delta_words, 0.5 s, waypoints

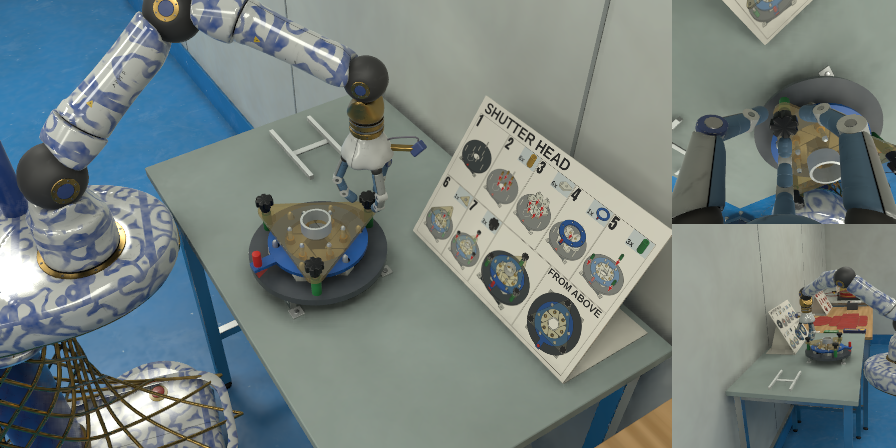R 22 876 997, 0 100 0, -60 0 -80, 41, tips 0 -29 146, 26 13 146, -23 15 146. Base. Camera 994, -3 69 73, 100 4 0

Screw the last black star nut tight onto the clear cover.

R left 16 up 64 near 2 open 9t500495501i504504501m493503501 B500500500
